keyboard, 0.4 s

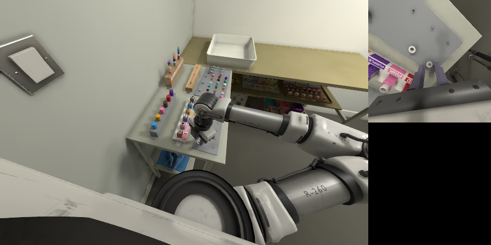R 70 501 281, 0 100 0, 56 0 -83, 26. Camera 543, 0 79 61, 100 0 0

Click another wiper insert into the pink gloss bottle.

> f10 k1
